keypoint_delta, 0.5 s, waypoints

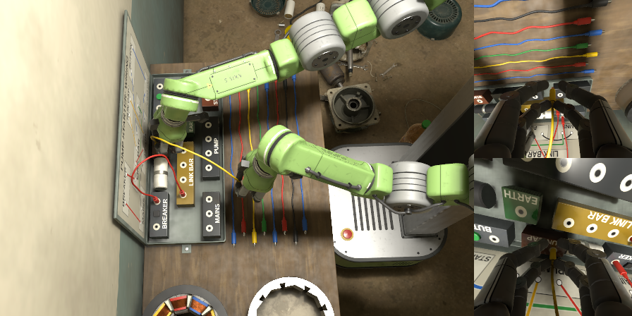R -210 1203 469, -29 96 -5, 28 4 -96, 12, tips 18 -14 147, 18 14 147, -18 7 145, -18 -10 146. L 2 1137 338, -26 96 3, -11 0 -99, 13, tips 18 15 147, 18 -14 147, -18 -9 146, -18 9 146. Base. Camera 1274, -2 94 33, 100 2 0

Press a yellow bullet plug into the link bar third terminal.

R500503501503501505506501497t500500500i500501500m500509502r500494500 L497501500501501504500501495t500500500i500500499m498508497r498492497 B500500500
